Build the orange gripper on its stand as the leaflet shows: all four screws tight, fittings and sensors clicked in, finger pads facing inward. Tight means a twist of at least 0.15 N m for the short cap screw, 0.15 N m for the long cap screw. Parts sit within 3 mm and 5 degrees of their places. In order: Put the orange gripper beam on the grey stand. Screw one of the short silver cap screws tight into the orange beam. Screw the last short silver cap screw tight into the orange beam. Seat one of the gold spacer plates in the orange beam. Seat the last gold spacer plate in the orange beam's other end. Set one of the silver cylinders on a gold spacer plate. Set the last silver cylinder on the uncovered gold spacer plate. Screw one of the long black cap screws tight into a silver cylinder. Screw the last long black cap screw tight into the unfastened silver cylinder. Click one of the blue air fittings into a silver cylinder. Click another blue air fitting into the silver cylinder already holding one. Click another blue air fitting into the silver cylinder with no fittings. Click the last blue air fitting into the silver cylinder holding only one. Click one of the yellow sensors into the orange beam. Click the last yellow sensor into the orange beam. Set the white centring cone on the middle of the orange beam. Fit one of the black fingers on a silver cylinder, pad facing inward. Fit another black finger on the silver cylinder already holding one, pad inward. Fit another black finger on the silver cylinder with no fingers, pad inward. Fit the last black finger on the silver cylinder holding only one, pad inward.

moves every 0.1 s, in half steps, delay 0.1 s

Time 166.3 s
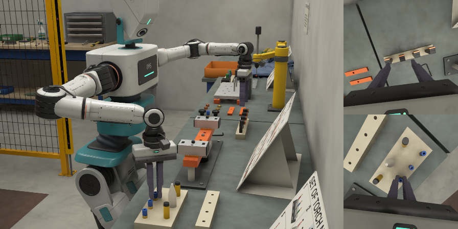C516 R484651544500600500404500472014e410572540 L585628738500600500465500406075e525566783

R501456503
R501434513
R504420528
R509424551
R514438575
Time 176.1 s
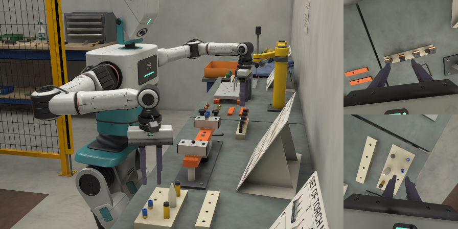C516 R482636533500600500400500497032e407573540 L585628738500600500465500406075e525567783

R496566488
R500544496
R500524500
R502514501500500500500
R502506501
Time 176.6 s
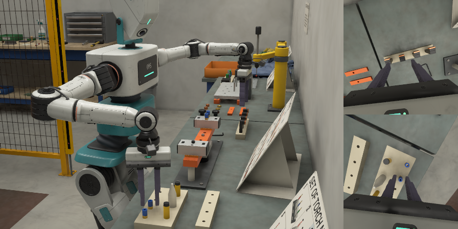C516 R480650530500600500400500498032e406574541 L585628738500600500465500406075e525567783

R500504500
hold
R500500500
hold
hold
hold
R500500500500500500468
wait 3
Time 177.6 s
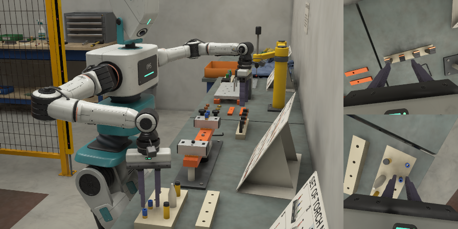C516 R481651530500600500400500498032e407574541 L585628738500600500465500406075e525567783

hold
hold
hold
hold
R500482500
R501460503
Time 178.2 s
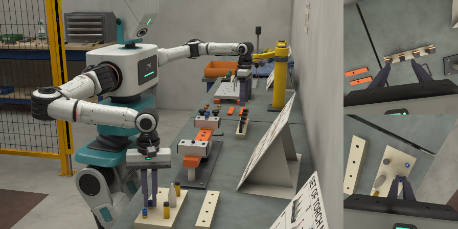C516 R481650530500600500400500498014e407574541 L585628738500600500465500406075e525567783

R509444519
R521438537
R533444557
R539452573
R542458581
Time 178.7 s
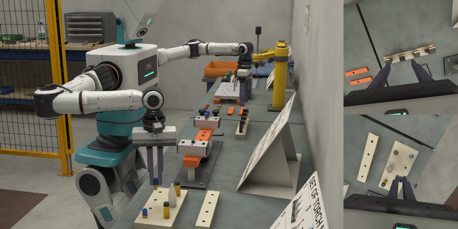C516 R486635540500600499400500498014e410572540 L585628738500600500465500406075e525567783

R544462581e557462489 Le498500499
R544464581e561454493
R542462581e566456497
R541462582e566454502
R543462583
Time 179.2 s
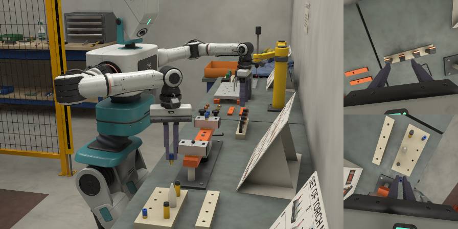C516 R498624563500600499400500498014e426561537 L585628738500600500465500406075e525567783

R544462581
R544464581
R544462581
R544464581
R543476579
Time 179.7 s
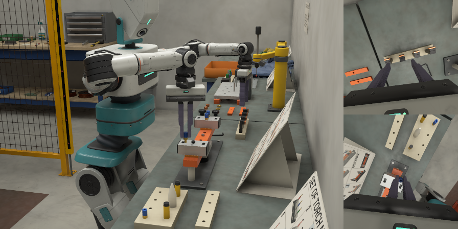C516 R510614586500600499400500498014e447548541 L585628738500600500465500406075e525567783

R537490572e565468536
R524508547
R511520520
R505520504
R500514500
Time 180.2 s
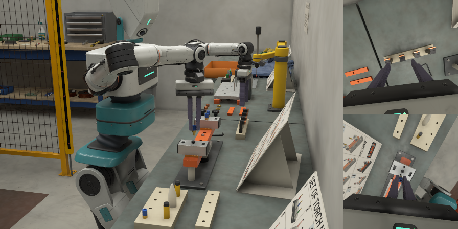C516 R518614599500600500400500498014e462542548 L585628738500600500465500406075e525567783

hold
R500504500
hold
hold
hold
R500504500
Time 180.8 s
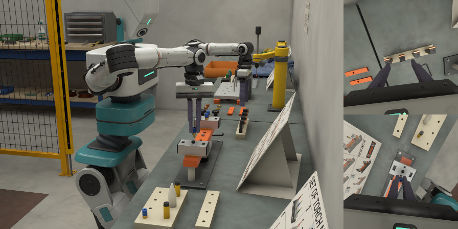C516 R518616599500600500400500498014e462543548 L585628738500600500465500406075e525567783

R500510500
R500514500
R500514500
R502512501
R502512501
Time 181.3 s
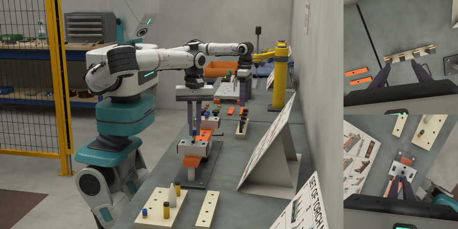C516 R518619599500600500400500498014e463544548 L585628738500600500465500406075e525567783

R500508500
hold
hold
hold
hold
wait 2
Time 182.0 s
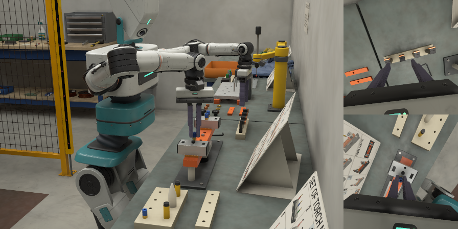C516 R518620599500600500400500498014e463544548 L585628738500600500465500406075e525567783

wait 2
R500508500
R500516500
R502518501
R502518501
R500524500
R500526500
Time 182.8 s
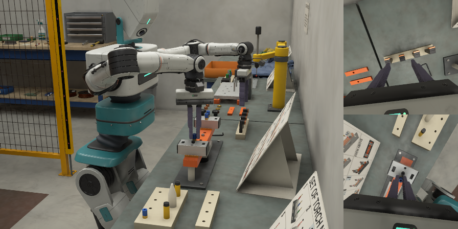C516 R518622599500600499400500498014e464545548 L585628738501600500465500406075e525567783

R500526500
hold
R502516501
R502508501
R502500501
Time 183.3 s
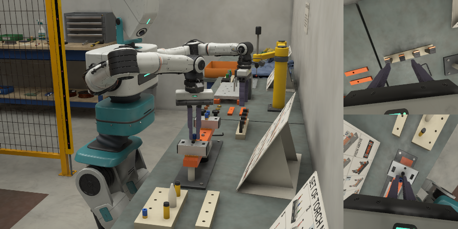C516 R518622599500600500400500498014e464545548 L585628738501600500465500406075e525567783

R502492501
R502490501
hold
hold
R502490501500500500518
hold
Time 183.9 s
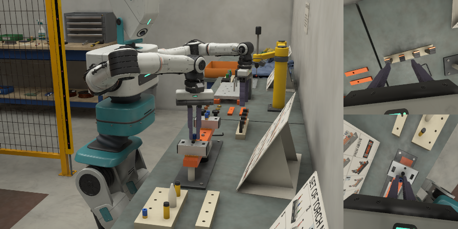C516 R518622599500600500400500498014e464545548 L585628738500600500465500406075e525567783

hold
hold
hold
hold
hold
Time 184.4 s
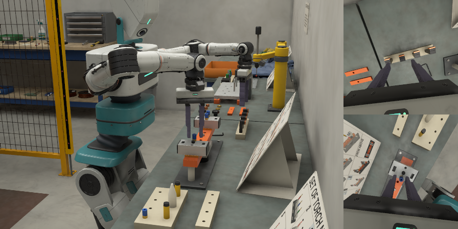C516 R518621599500600500400500498032e464545548 L585628738500600500465500406075e525567783

R498502499
hold
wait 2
R500480500
R497462497
R488456476500502500500
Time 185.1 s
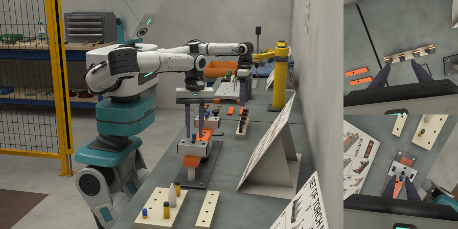C516 R518619599500600500400500498032e463544548 L585628738500600500465500406075e525567783

R476464449500506500500e448496480
R465490427500506500500e432512471
R457516415500506500500
R455528410499508502500
R457530411499508502500
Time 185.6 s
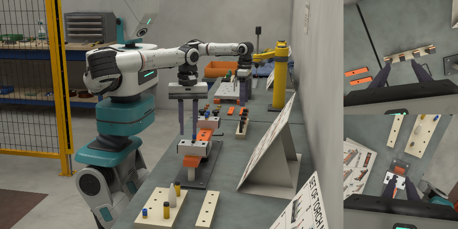C516 R510614584500600500400500503032e448547542 L585628738500600500465500406075e525567783

R457532411497508501500
R455532410498508499500
R455532410500508500500
R457532411499510502500
R457532411497510501500
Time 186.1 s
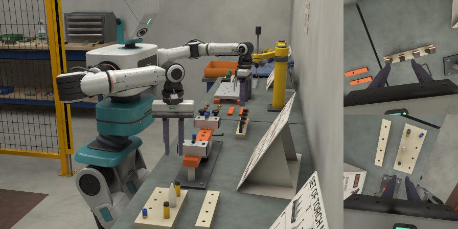C516 R498623559501600501401501511032e426561537 L585628738500600500465500406075e525567783

R457530411497508501500
R455530410497508501500
R457532411498508499500
R456534412498508499500
R459538416497508501500
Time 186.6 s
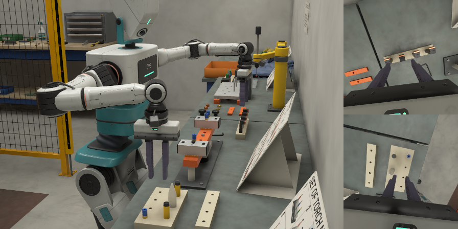C516 R486632534500600501402500519032e411571539 L585628738500600500465500406075e525567783

R467552430497506501500
R475564446500504500500
R486558470e494508504
R497542492498502499500e499508502 Le502496501
R502524501
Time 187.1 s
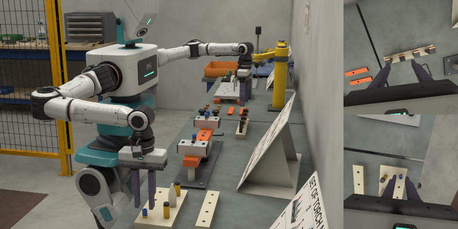C516 R477646517500600501403500524032e406574541 L585628738500600500465500406075e525567783

R502514501
R500510500
hold
hold
hold
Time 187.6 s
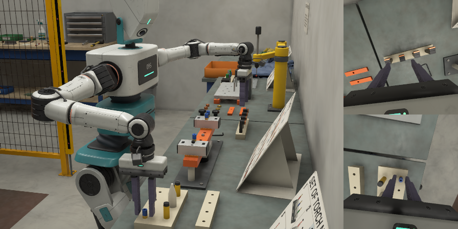C516 R477650517500600500403500524032e407574541 L585628738500600500465500406075e525567783

R500500500500500500468
hold
hold
hold
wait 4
R500480500
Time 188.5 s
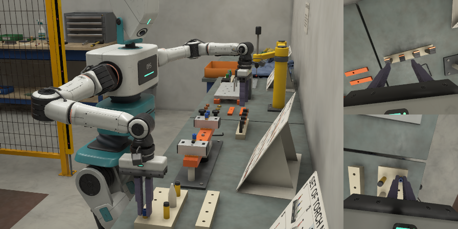C516 R477650517500600500403500525014e407574541 L585628738500600500465500406075e525567783

R502460505
R510446522
R520438541
R533442561
R540452575
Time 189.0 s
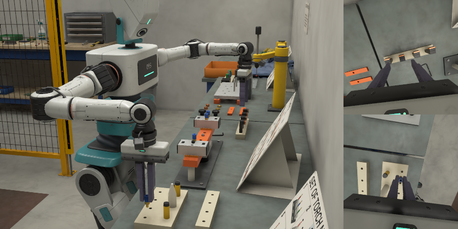C516 R480639522501600500403501525014e407574541 L585628738500600500465500406075e525567783

R543460583
R544462586
R544462586
R543464585
R543464583
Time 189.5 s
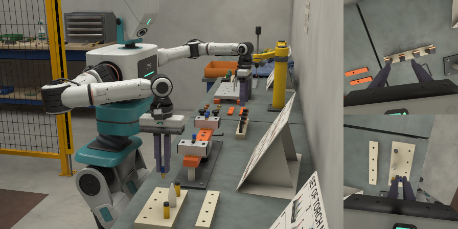C516 R492627544500600499403500525014e417567538 L585628738500600500465500406075e525567783

R545462584e564458498
R544462586e566450504
R543462583e572456509
R543464583e573458513
R544466586e575458518
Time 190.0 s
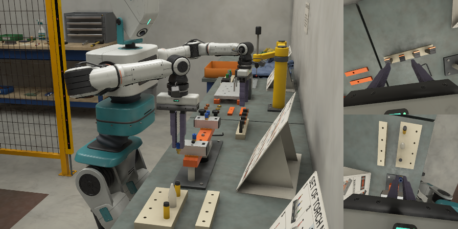C516 R504616568500600499403500525014e436555538 L585628738500600500465500406075e525567783

R545472584e574458525
R540486575
R527506550
R513522525
R505520509
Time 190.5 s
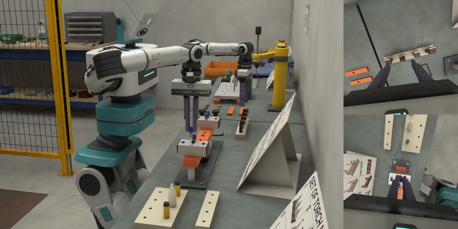C516 R515612588500600499403500525014e455546544 L585628739500600500465500406075e525567783

R500514500
R500508500
R500504500
hold
hold
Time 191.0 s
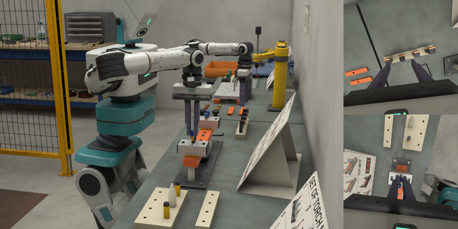C516 R515615590500600500403500525014e456547544 L585628738500600500465500406075e525567783

hold
R498506499
R499512497
R501514498
R500512500
R500514500
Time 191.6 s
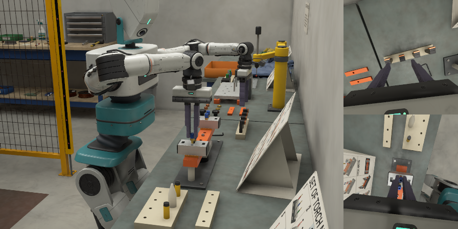C516 R515618589500600500403500524014e456548543 L585628738500600500465500406075e525567783

R500514500
hold
hold
hold
R500510500
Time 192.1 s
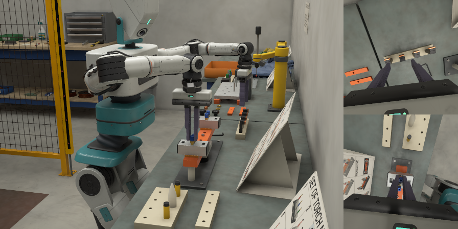C516 R515620589500600500403500525014e456549543 L585628738500600500465500406075e525567783

R500518500
R500520500
R500520500
R501524498
R501528498
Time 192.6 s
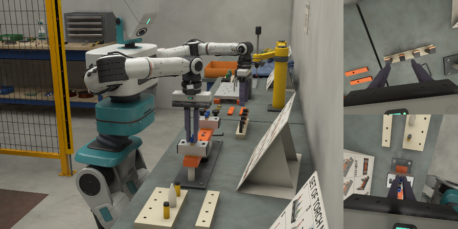C516 R515622589501600500403501525014e456550543 L585628739501600500465500406075e525567783

hold
hold
R501514498
R501506498
R501498498
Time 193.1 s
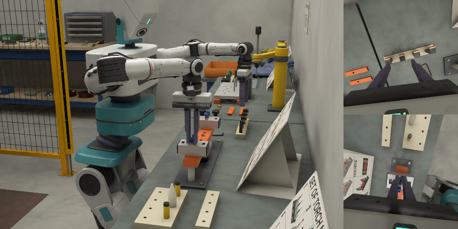C516 R515622589500600500403500525014e456550543 L585628739500600500465500406075e525567783

R501490498
hold
hold
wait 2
R501488498500500500518
hold
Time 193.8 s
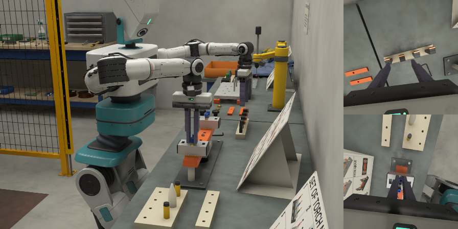C516 R515622589500600500403500524014e456550543 L586628738500600500465500406075e525567783

hold
hold
R500496500
hold
hold
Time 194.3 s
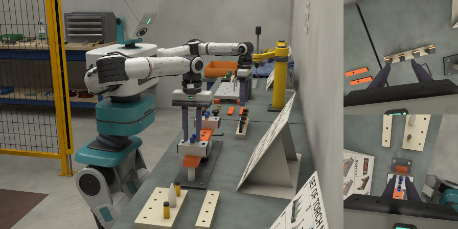C516 R515621589500600500403500525032e456550543 L585628738500600500465500406075e525567783

hold
R500480500
R497462497
R491464475500492500500
R482480449500482500500e456504486
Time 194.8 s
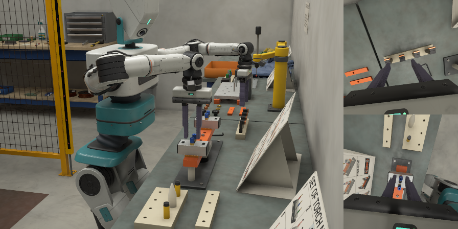C516 R515617589500600500403500524032e455548543 L585628738500600500465500406075e525567783

R475512429500474500500e445520481
R473540419498470499500
R471552414498468499500
R471552414500466500500
R471554414499468502500
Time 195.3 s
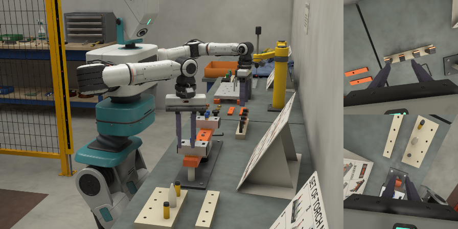C516 R509621570501600500400501500032e440556538 L585628738500600500465500406075e525567783

R471556419497470501500
R479568437498474499500
R487576460498480499500
R493564480498488499500
R498544495e500502500
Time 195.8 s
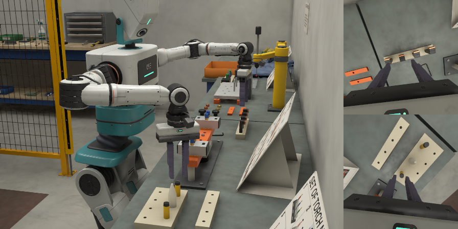C516 R502639551500600500403500474032e429565537 L585628738500600500465500406075e525567783

R500526500
R502514501
R500508500
R500504500
hold
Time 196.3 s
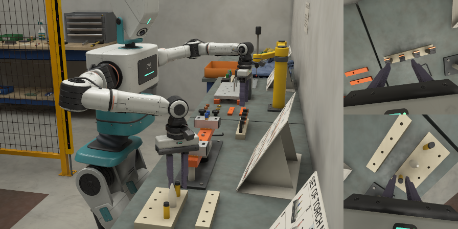C516 R502647550500600500404500472032e429566536 L585628738500600500465500406075e525566783

hold
hold
R500500500500500500468
hold
hold
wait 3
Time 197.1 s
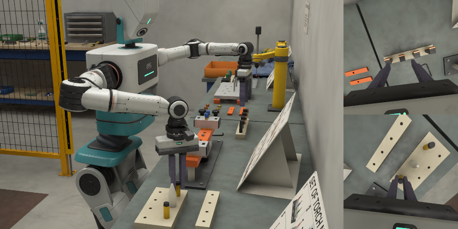C516 R502647550500600500404500472017e429566536 L585628738500600500465500406075e525566783

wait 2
R500480500
R499458502
R498436510
R495422522
R489424547
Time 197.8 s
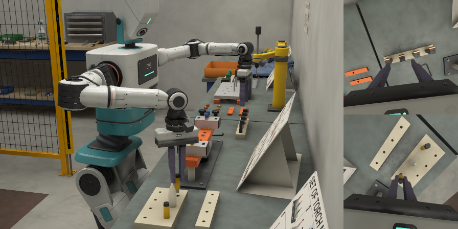C516 R501638551501600500404501472017e427565537 L585628738500600500465500406075e525566783

R481436572
R476458588
R477476597e521478502
R479486602e533474503
R483488603e545468506
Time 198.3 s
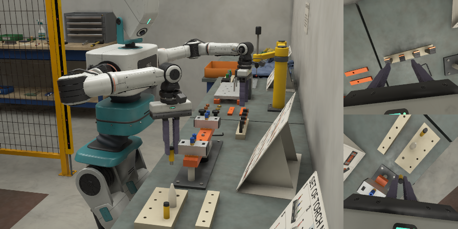C516 R496623571501600499404500472017e429560537 L585628738500600500465500406075e525567783

R489490604
R497492605
R507492607
R516490606
R527490602e602450551
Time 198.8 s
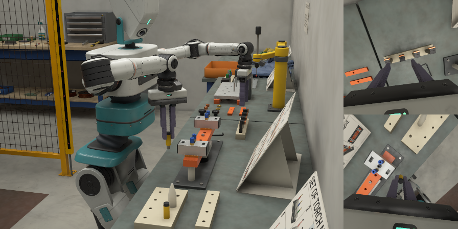C516 R495620599500600498404500472017e448550541 L585628738500600500465500406075e525567783

R536490600
R546490597
R554490594
R561490588
R567492584
